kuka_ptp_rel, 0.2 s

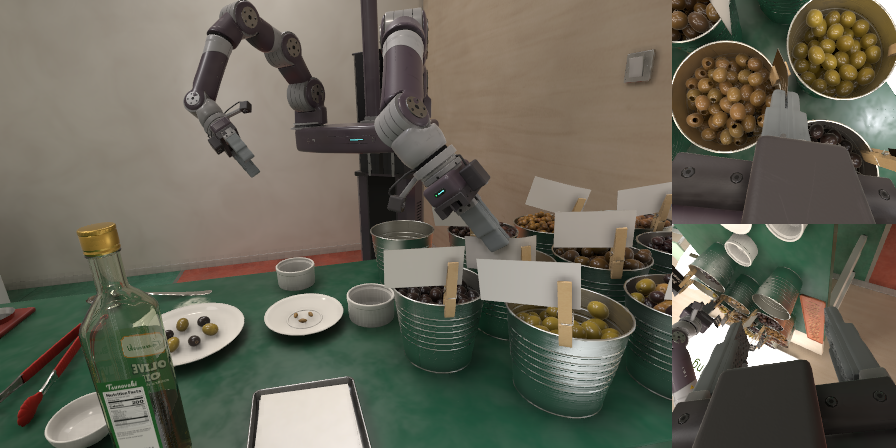R joints 3 33 22 96 62 56 -14, 456 -45 270, -3 73 -68, -61 -55 -57, 72. L joints 26 65 13 54 129 -51 -80, 511 557 181, -14 60 -78, 99 7 -12, 0. Torso joints 769. Camera 1052 690 376, -75 -60 -29, -61 79 -7

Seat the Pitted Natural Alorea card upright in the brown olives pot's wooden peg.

L: PTP_REL {A1 -0.13, A2 -0.01, A3 -0.02, A4 -0.01, A5 0.06, A6 -0.10, A7 0.04}
L: GRIP(0.0)
